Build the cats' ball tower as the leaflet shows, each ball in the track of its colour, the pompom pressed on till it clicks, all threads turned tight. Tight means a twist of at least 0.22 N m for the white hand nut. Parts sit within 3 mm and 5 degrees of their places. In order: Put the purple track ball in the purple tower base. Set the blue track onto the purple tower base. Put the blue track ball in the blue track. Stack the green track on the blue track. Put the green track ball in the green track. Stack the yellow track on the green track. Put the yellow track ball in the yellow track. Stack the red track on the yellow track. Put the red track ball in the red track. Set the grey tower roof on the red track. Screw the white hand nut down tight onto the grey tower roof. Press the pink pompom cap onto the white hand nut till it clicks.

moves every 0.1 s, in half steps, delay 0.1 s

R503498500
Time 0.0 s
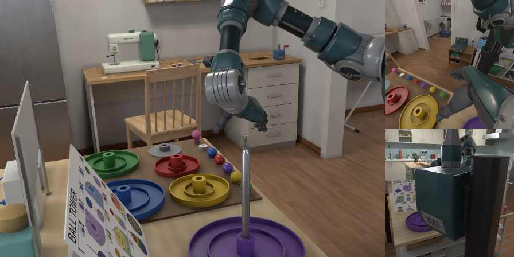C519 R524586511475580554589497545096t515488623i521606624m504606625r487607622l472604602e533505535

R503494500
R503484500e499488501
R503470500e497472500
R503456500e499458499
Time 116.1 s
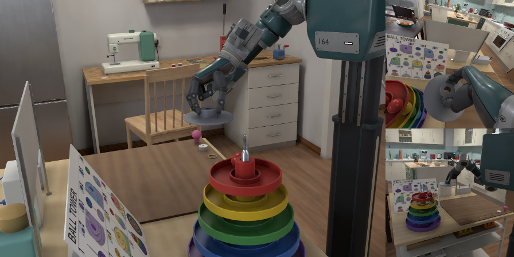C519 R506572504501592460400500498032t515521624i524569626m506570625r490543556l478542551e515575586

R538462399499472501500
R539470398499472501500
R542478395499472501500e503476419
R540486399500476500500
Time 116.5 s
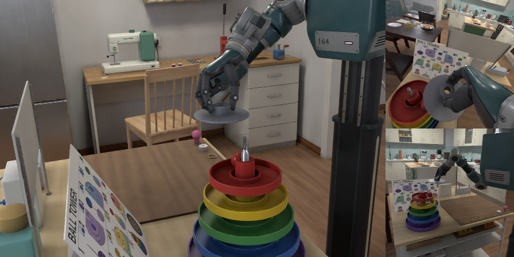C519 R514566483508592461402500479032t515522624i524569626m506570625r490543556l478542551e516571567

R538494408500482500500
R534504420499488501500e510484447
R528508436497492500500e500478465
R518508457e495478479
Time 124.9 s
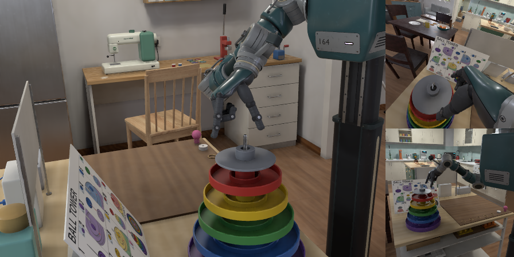C519 R519577474514592463405501467066t515490624i515600625m506543574r490540566l478539559e516572568

R480534609507520498500t500513500e496514591
R483540608510524498500t500510499e502512591
R484542607511524497500t500504500i500495499e506510592
R484542607510524498500t500504500i500494500e509504594
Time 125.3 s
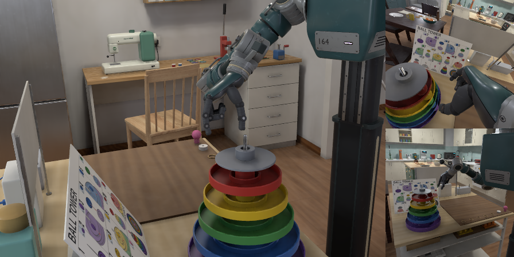C519 R513584500510594466402504483044t515507624i515589625m506543574r490540566l478539559e515575591

R484544607510526498500t500509500i500492500e510498599
R484544607510526498500t500502500i500498500
R484544607511526497500t500507500i500493500
R485544608511524497500t500497500i500501500
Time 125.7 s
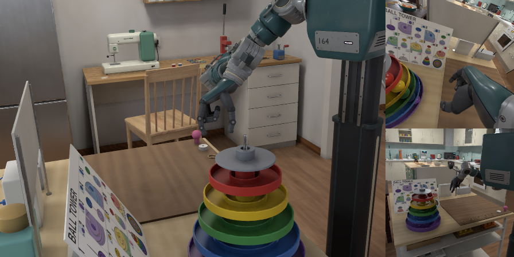C519 R510593522505596471400506501035t515512624i515582625m506543574r490540566l478539559e518574612

R485544608510524498500i500502500
R485544608510524498500e513452601
R487542607510526498500e510442596
R487542607511526497500
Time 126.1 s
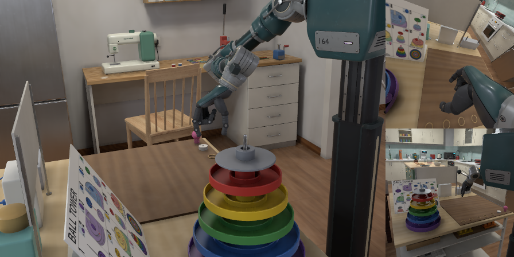C519 R506601542502597476402507517038t515510624i515584625m506543574r490540566l478539559e521568628

R490542607511524497500
R491540608510524498500
R494536611510526498500
R496536612511526497500
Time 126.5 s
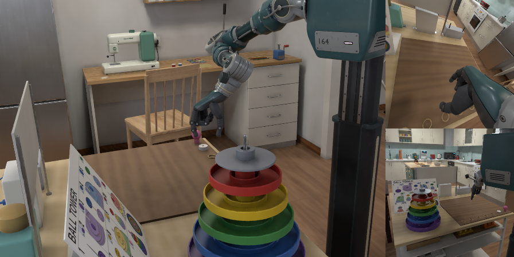C519 R504610568500599483407506536038t515510624i515584625m506543574r490540566l478539559e523549648

R497536613511526497500e476374532
R498534612510524495500e467364513
R498534612510524495500e462370495
R498536612511526497500
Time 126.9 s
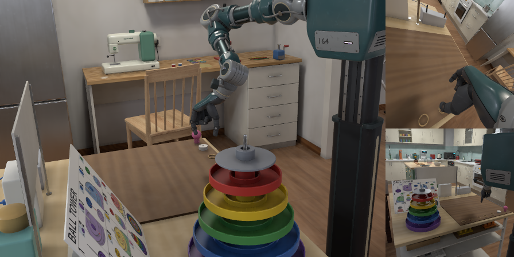C519 R503616588500599489414505550038t515510624i515584625m506543574r490540566l478539559e520530652

R498536612510526498500
R498536612510526498500
R497538611511524497500
R498540601508522497500
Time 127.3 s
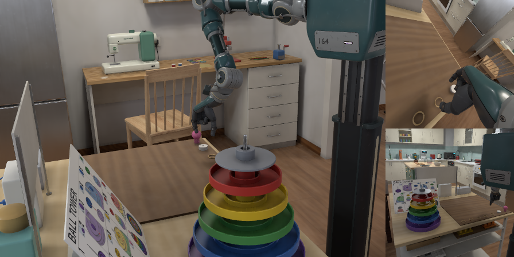C519 R502624612499600495424503565038t515510624i515584625m506543574r490540566l478539559e513513648

R500540589507516498500
R502540569506510500500
R501538547504506498500
R503524524
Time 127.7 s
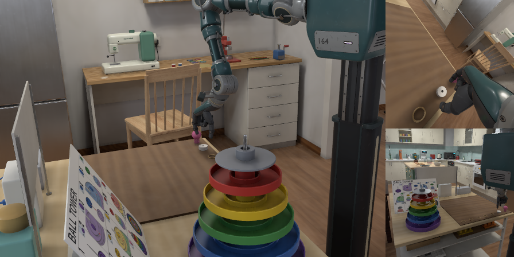C519 R501633630500600499431501572038t515510624i515584625m506543574r490540566l478539559e514513648

hold
hold
hold
R501500499
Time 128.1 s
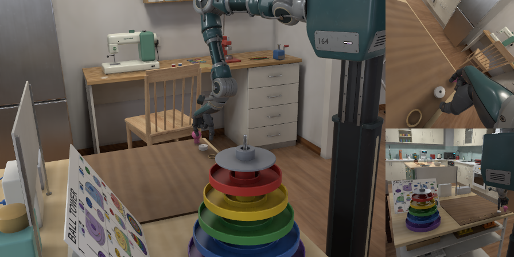C519 R501634631501600500431500573038t515510624i515584625m506543574r490540566l478539559e514513648

R501502499500502500500t500503500i500497500
R497508497501512501500t500506500i500495500
R494518497500524503500i500495500
R496528496499526501500t500504500i500495500
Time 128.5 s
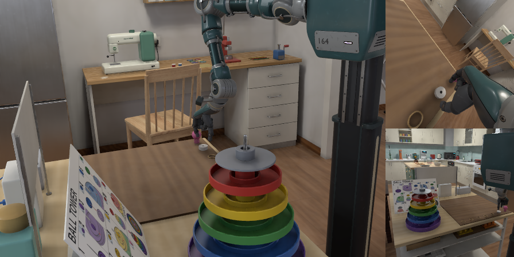C519 R500636631500600500438500578032t515514624i515580625m506543574r490540566l478539559e516517650

R496532496500520500500t500503500i500495500
R497538497500512500500t500503500i500495500
R497538497501504501500t500504500i500495500
R501526499t500504500i500496500
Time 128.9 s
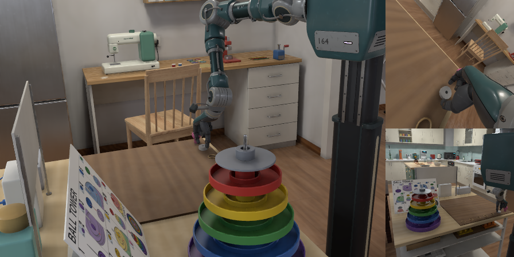C519 R499643630500600500446500584026t515518624i515574625m506543574r490540566l478539559e521528654

Rt500504500i500496500
Rt500504500i500496500
Rt500504500i500496500
Rt500504500i500496500
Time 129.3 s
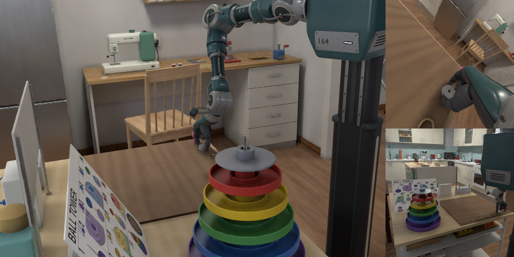C519 R500645630499600500446499584019t515522624i516570625m506543574r490540566l478539559e522530654

Rt499500500i500499500
Rt500508498i500492498m500500499r500501499l501500499
Rt501517496i502483495m500500497r500500497l501500497
Rt502523494i503478493
Rm500500497r500500497
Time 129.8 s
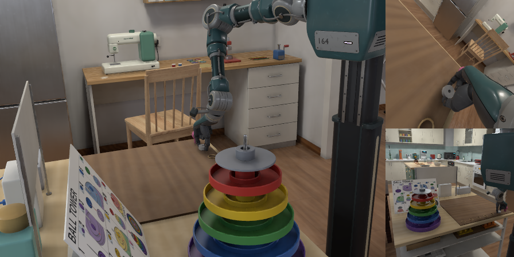C519 R500645630499600500446499584017t515524624i515568625m506543572r490540564l479539558e521530654

Rt502523493i503478493m500500497r500500497l501501497
Rm500500497
Rt502522494m500500497r500500497
Rm500500497r500501497l500500498
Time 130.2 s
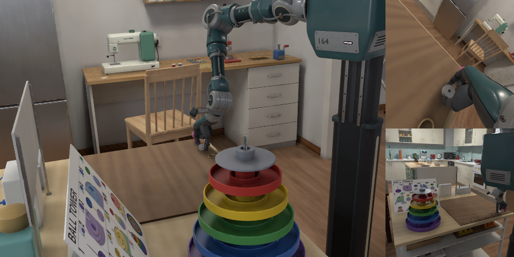C519 R500645630499600500446499584016t515524624i516568625m506543569r490540561l479540555e521530654

R501498499
R500498497m500500497r500501497l500500498
hold
hold
